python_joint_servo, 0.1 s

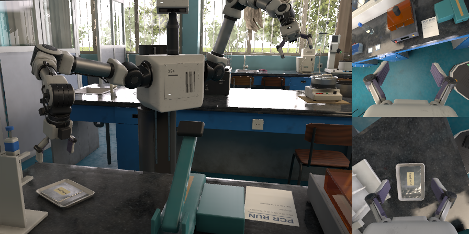R joints 162 75 91 -80 -88 -16, 369 -657 127, -29 -9 -95, -31 95 0, 95. L joints 170 10 102 25 -33 97, 597 230 451, 59 -34 -73, -76 -55 -36, 96. Torso joints 630. Camera 1352 -832 484, -81 53 -24, 55 84 0
right.servo_j([2.826, 1.301, 1.588, -1.395, -1.545, -0.287])
right.gripper.move(0.095)
left.servo_j([2.967, 0.171, 1.785, 0.430, -0.584, 1.693])
left.gripper.move(0.096)
torso.move(0.630)

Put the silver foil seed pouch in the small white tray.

finish()
